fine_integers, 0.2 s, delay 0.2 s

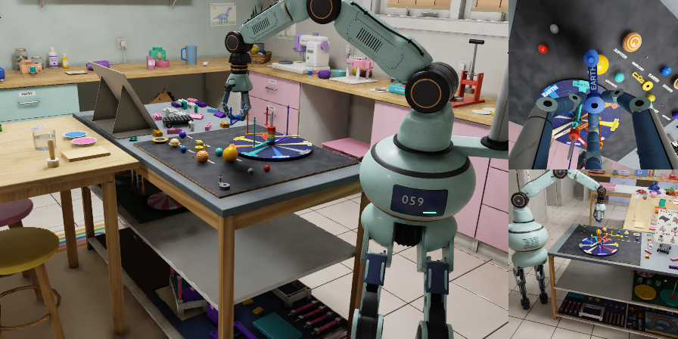R -234 -600 931, 0 0 -100, -62 -78 0, 27, tips 0 -20 146, 20 11 146, -19 11 146. Base. Camera 1385 -169 1331, -92 -21 -34, -23 97 2
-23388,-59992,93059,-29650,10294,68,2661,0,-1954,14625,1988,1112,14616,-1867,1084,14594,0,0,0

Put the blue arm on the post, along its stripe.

-31422,-55845,95674,-30836,5696,97,1168,0,-965,14200,588,512,14016,-542,373,13957,19,-9,-1
